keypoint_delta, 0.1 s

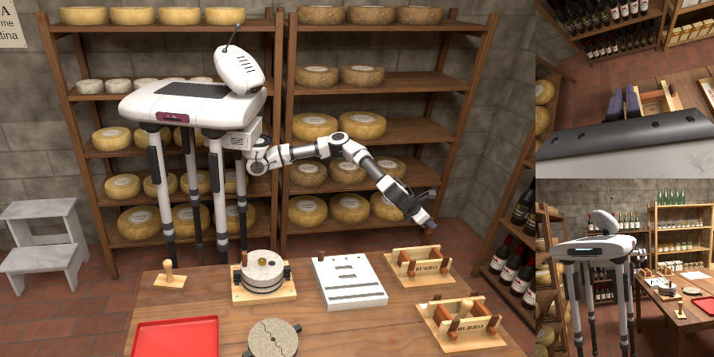R 619 776 1033, 76 64 11, 14 1 -99, 7. Base. Camera 951, 1 50 87, 100 -1 0

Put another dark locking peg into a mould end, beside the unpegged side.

R516526498501499492499499505 B500500500
